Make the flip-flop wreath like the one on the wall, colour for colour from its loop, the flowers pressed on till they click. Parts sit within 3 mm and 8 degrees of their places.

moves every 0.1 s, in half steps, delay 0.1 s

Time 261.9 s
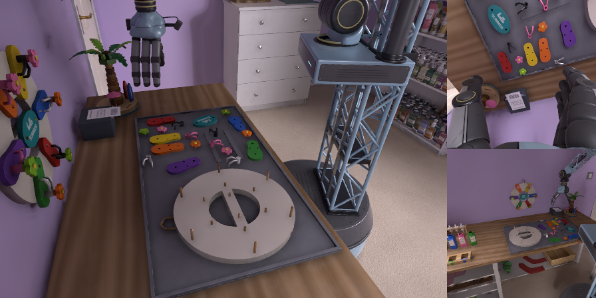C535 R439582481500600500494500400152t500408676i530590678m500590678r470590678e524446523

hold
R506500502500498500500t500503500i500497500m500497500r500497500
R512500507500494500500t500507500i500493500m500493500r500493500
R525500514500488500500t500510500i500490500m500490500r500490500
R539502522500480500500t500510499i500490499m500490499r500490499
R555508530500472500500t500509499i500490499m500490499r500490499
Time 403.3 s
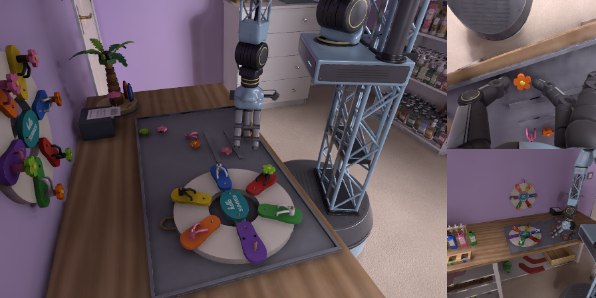C535 R517637479500600501491500400044t500465676i530625657m500532678r470625657e529453488

Rt500501500m500499500
Rt500505500m500495500
Rt500508500m500492500
Rt500511500m500489500
Rt500508500m500493500
Rt500503499i500499501m500494498r500498502
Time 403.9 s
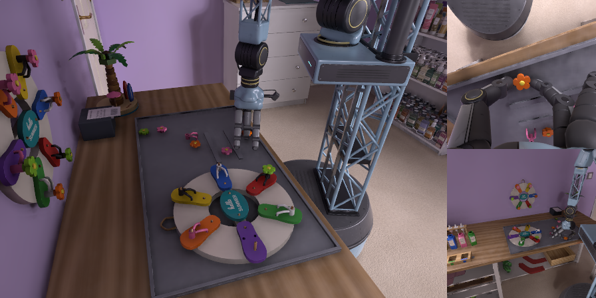C535 R517637479500600500491500400032t500472676i530625657m500527679r470625657e529453488

Rt500506497i500495504m500487495r500493506
Rt500509496i500491507m500482493r500493506
Rt500510496i500492506m500484494r500492506
Rt500513496i500492506m500482494r500492506
R500498500i500492505r500492506
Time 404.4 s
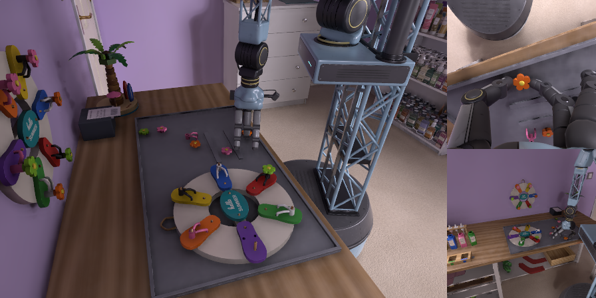C535 R517637479500600500491500400030t500472675i530616664m500525678r470616664e529453488

R501492498i500492505r500492505
R500482496i500492505r500492505
R495470485500502500500t500512497i500492505r500492505
R487462473500504500500i500492505r500492505
R478456451498506499500i500491504r500492504
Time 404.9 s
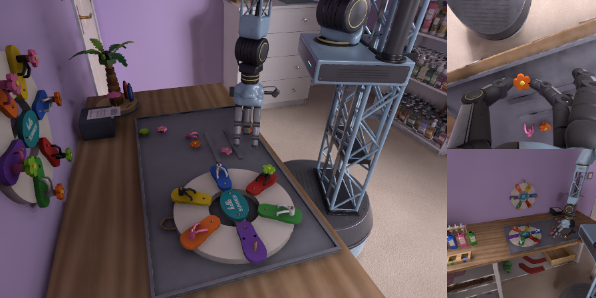C535 R516632477500600500490500400030t500472676i530604672m500525678r470604672e531450490

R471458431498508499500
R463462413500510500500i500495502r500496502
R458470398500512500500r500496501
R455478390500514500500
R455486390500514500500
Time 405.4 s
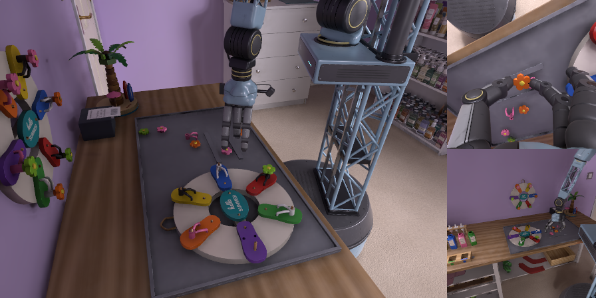C535 R507622455500600500481500402030t500472676i530595676m500525678r470595676e535446491

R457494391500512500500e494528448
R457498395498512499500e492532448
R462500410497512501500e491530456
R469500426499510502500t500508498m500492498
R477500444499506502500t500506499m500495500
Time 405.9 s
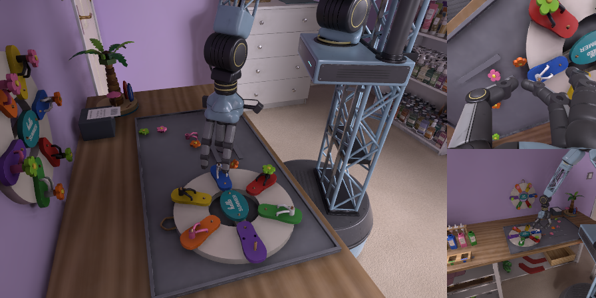C535 R496621428500600501470501405003t500482673i530595676m500508672r470594676e534454479

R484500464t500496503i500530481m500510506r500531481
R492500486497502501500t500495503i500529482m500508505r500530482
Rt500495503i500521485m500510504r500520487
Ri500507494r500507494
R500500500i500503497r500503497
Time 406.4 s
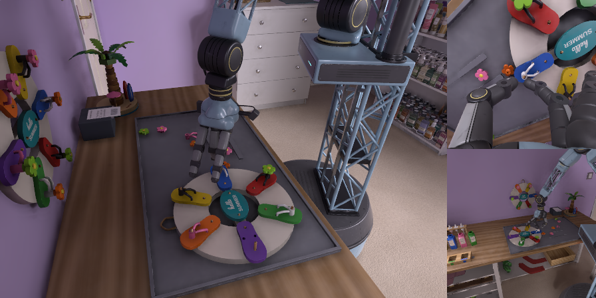C535 R493621421500600500467500406012t500481675i530622659m500516677r470622660e533457475

hold
Rt500499500m500501500
R501500503500504500500t500496500m500505500
R501500503500508500500t500492500m500508500
R500498504500516500500t500490500m500510500
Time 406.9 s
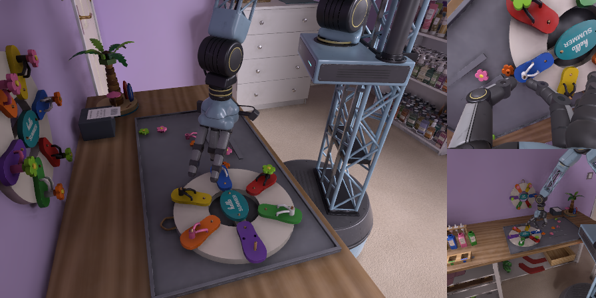C535 R493621421500600500465500406019t500478676i530625657m500520678r470624657e533457475

R501498509500526500500t500488500m500511500
R502500511500538500500m500509500
R503500514500550500500
R504500517500558500500
R505502521500566500500
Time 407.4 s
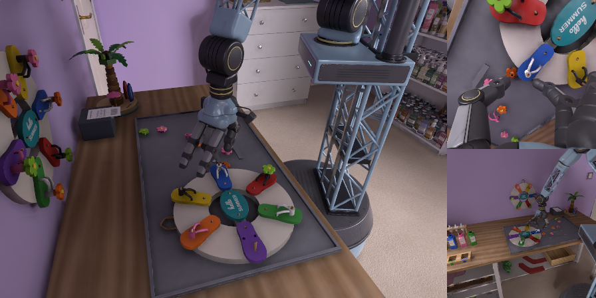C535 R493621424500600500436500423044t500465676i530625657m500533678r470624657e536456473

R505506521500568500500
R503510520500566500500
R504514517500558500500
R505518515500548500500
R502520511500536500500
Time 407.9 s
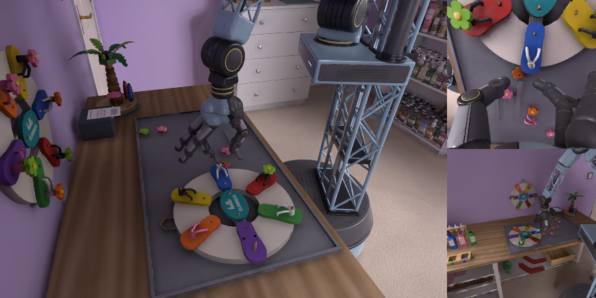C535 R495624429500600500404500472045t500465676i530625657m500533678r470624657e540455469

R499522508500524500500
R500518504500512500500
R502510501
hold
R500500500500500500500
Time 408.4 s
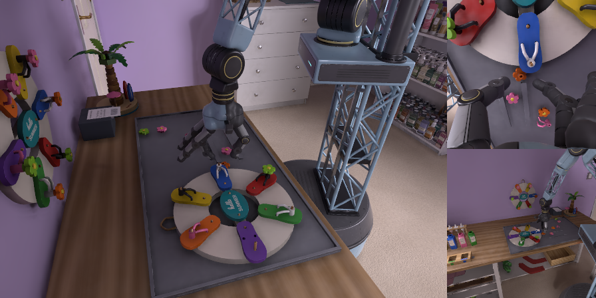C535 R495628430500600500401500488045t500465676i530625657m500534678r470624657e540458465

hold
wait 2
R499492502
R499482502500496500500
R500476500502486501500
R502476501506472502500
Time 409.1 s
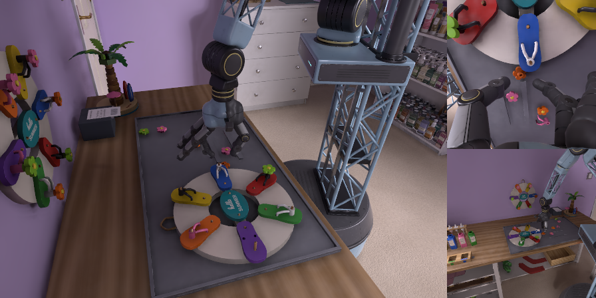C535 R495626430500600500401500485045t500465676i530625657m500534678r470624657e541457466

R503480499507454503500
R503484499509440504500
R500490500510430506500
R502496501510422506500
R504500501512416509500
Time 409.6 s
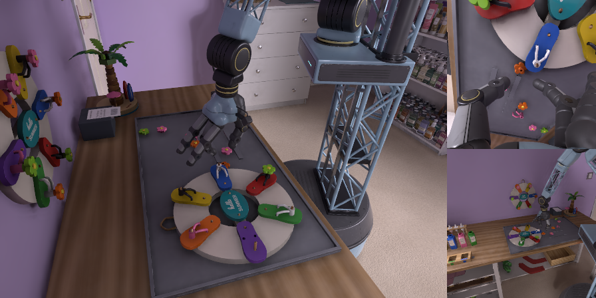C535 R495622430494600506421499438045t500465676i530625657m500534678r470624657e544454467

R504500501508416512500
R504500500506416513500
R503500503506416513500
R502500505503418514500
R503500503501418513500
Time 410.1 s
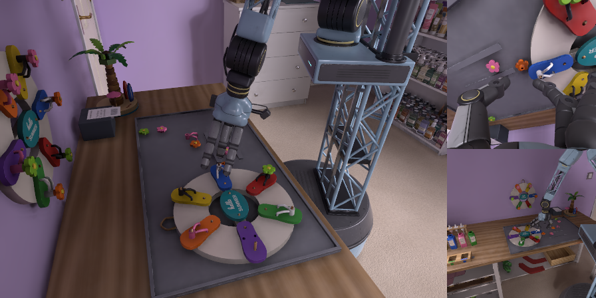C535 R495622431479598503490500401045t500465676i530625657m500534678r470624657e548452467

R503500503498418512500
R502500505495416513500
R502500507493416512500
R502500505494418510500
R499500504492418510500
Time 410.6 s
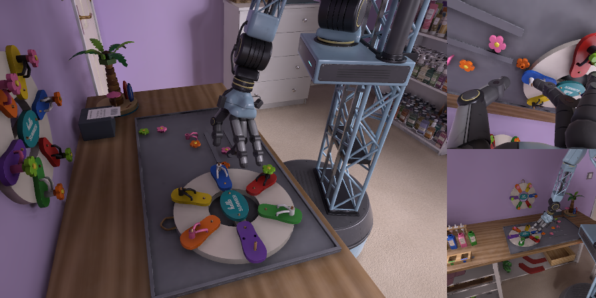C535 R496622431475595480563500423046t500465676i530625657m500534678r470624657e551449469

R498502506488418508500
R498508506487418506500
R496514505489422502500e431520533
R495518502489434500500
R495522502492446499500
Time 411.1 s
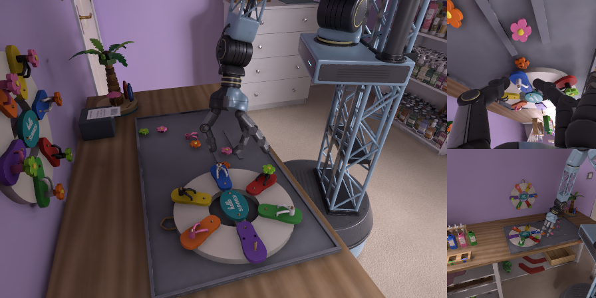C535 R496624432494590458599501487046t500465676i530625657m500534678r470624657e541452474

R497526501494462500500
R497526501496476500500
R497518501496488499500
R498508499498496499500
hold
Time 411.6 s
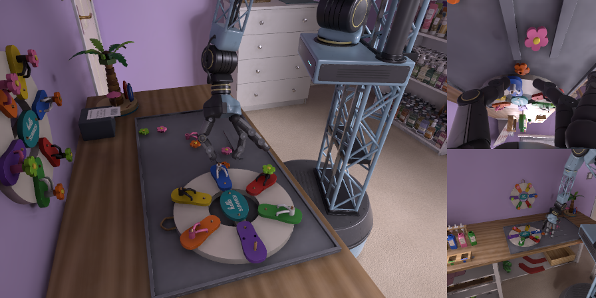C535 R496629432506588453599500514046t500465676i530625657m500534678r470624657e530459474

hold
hold
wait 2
R500510500
R500522500498502499500
R500528500
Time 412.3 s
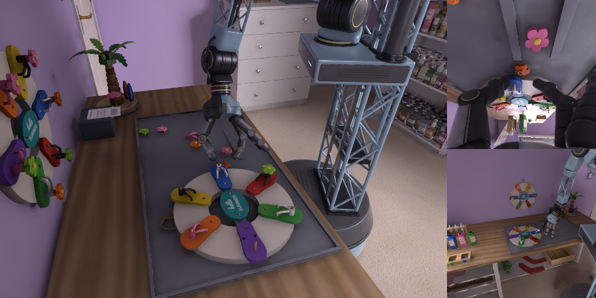C535 R496630432506588454599500513046t500465676i530625657m500534678r470624657e530460474

R500526500
R502522501
R500516500
hold
hold
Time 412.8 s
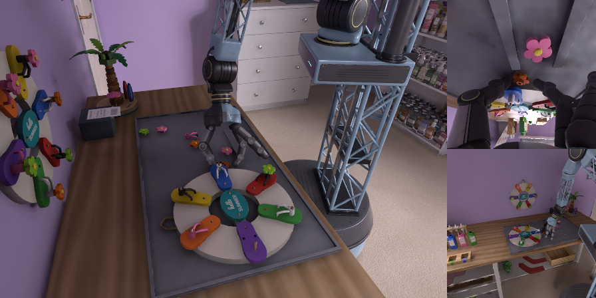C535 R496637432506588453599500512046t500465676i530625657m500534678r470624657e525465472

hold
Rt500504500m500497500
Rt500507500m500494500
Rt500510500m500491500
Rt500512500m500489500
Rt500501500m500497500
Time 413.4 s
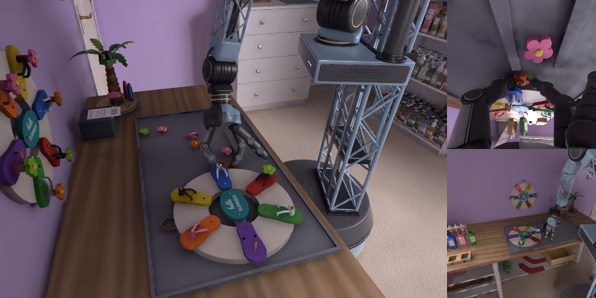C535 R496637432506588453599500513032t500472676i530625657m500527678r470624657e525465472

Rt500503499i500497503m500496499r500497503
Ri500493506m500496498r500493506
R500502500t500505499i500493506m500494499r500493506
Ri500492506m500495499r500493506
Ri500492506r500493505
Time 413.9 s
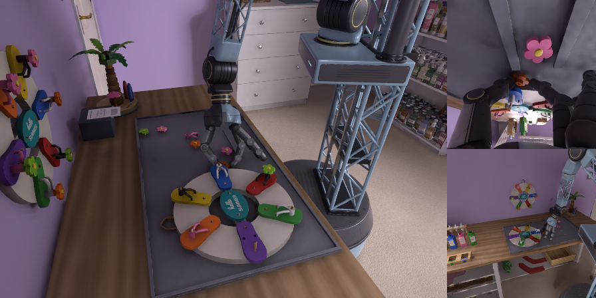C535 R496637431506588453599500513027t500475676i530619662m500525678r470618662e525465472

R500498500t500503499i500493505r500495503
R500494500i500494504r500498501
R500488500i500496503r500496502
R499482502t500503499i500497502m500496499r500495503
R499474502507504498500
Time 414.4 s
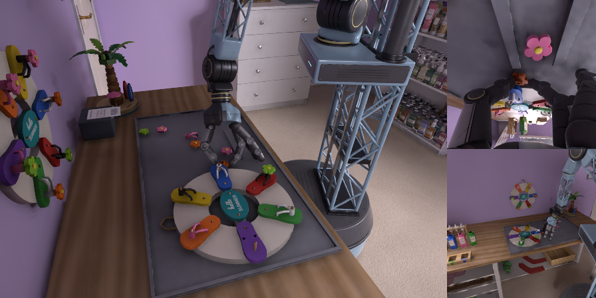C535 R496635431506588453599500513024t500476676i530610669m500523678r470611667e526464472

R495468502516512498500
R491466501522520498500
R489472500524522499500
R487484501525522497500
R487494501525524497500
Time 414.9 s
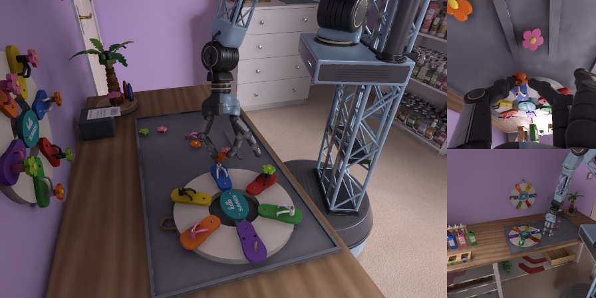C535 R494628432502594467600497498024t500476675i530608670m500523678r470608669e537457470

R487500501526524495500
R487500499526524493500
R487500501527524491500
R484500502530526490500
R481500504533530487500
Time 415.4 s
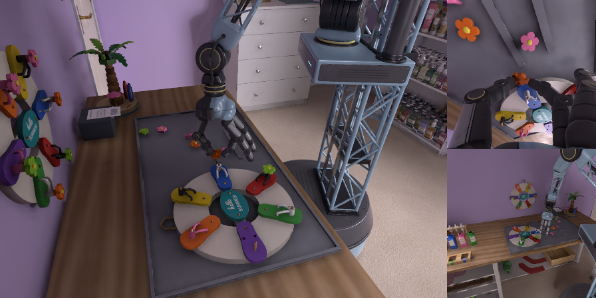C535 R490627434504599489597493475024t500476675i530608670m500523678r470608669e552462452

R478502502534532483500
R477502504534532479500
R476502508532532478500
R476504508531530476500
R476504508528530472500
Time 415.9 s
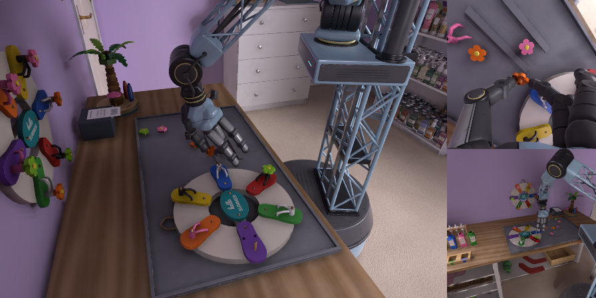C535 R484627435522596515584490446024t500476675i530608670m500523678r470608669e557482434

R474506507526530472500
R475506510524530471500
R477506510521530467500
R475506510518530466500
R474506511516530465500
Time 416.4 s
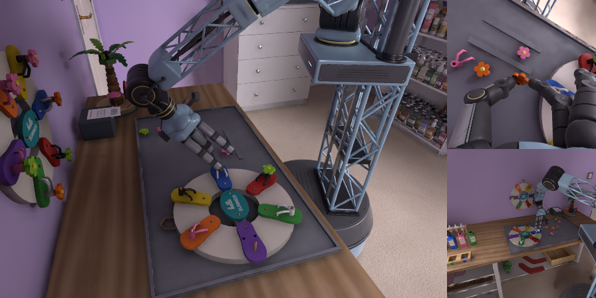C535 R479628437552581527562486423024t500476675i530608670m500523678r470608669e540504431

R474506511514530465500
R476506512510530463500
R475508514508530462500
R475508514506530462500
R480514514504526467500e418566573
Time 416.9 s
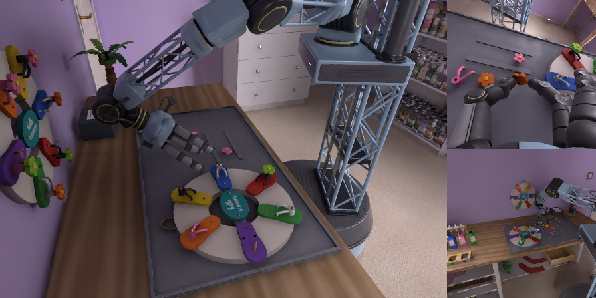C535 R472628440580557518534481408024t500476675i530608670m500523678r470608669e516525442

R487520510499520474500e424540580
R491522507499514480500e429528584
R489524506498512482500e435528589
R489524506498512484500e436528587
R492518503497510490500e459522566
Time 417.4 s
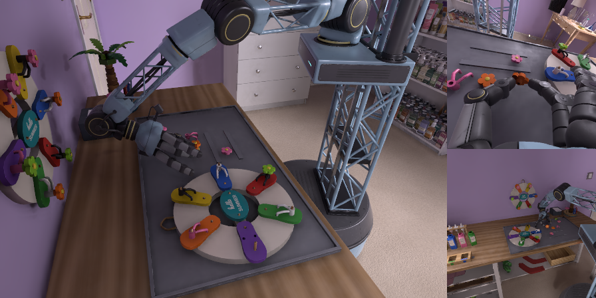C535 R469634442592539507516478404024t500476675i530608670m500523678r470608669e497537463

R494512500499506497500e484512530
R498510499
R502510501
hold
hold
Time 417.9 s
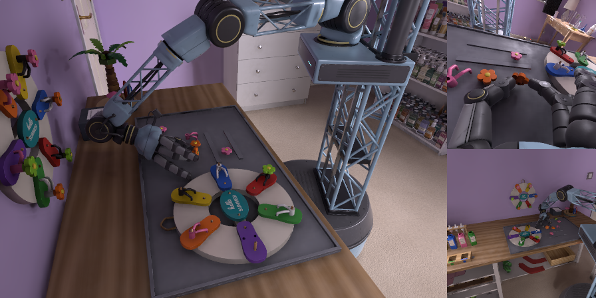C535 R469637442593536503512477403024t500476675i530608670m500523678r470608669e492542471

hold
Rt500502500m500497500
Rt500501500m500499500
Rt500499500m500501500
hold
Rt500498500m500501500
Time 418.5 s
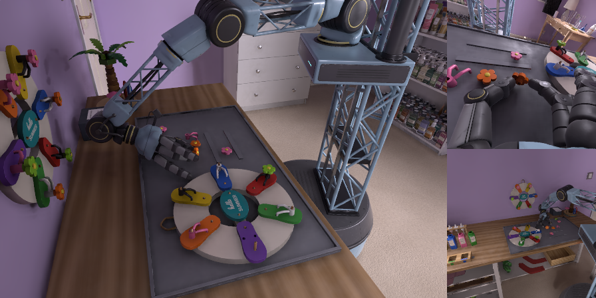C535 R469637442593536503512477403026t500475676i530608670m500524678r470608669e492542471

Rm500501500
Rt500496500m500504500
Rt500491500i500507495m500508500r500507495
Rt500490500i500512492m500508500r500511492
Ri500513490m500506500r500512492
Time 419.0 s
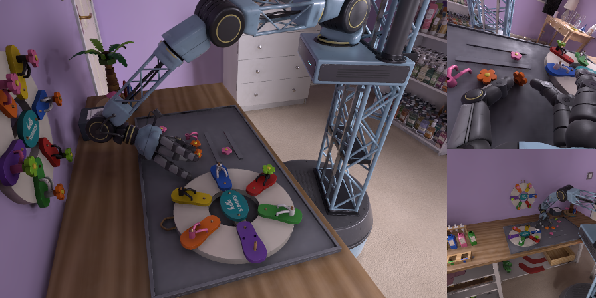C535 R469637442593536503512477403037t500470676i530611667m500530678r470611667e492542471

Ri500509492r500508494
Ri500506495r500506495
hold
Rr500503497
hold
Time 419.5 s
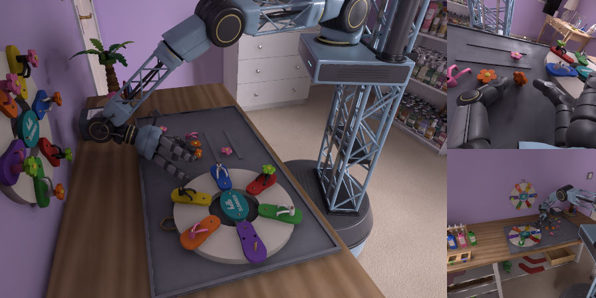C535 R469637442593536503512477403047t500464676i530625657m500534678r470623658e492542471

Rr500501499
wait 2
R497500501
R491496501e488504521
R485494501e477506536
R480492501e475510548
R479492498e471518557
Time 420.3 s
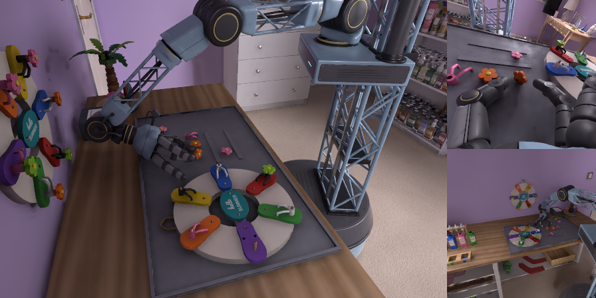C535 R467636442593536503512477403047t500464676i530624657m500534678r470624657e489543475

R481480499e474508550
R489462500
R501462498499500508500
R507478498499500523500e512402485
R508490501498500532500e526386472
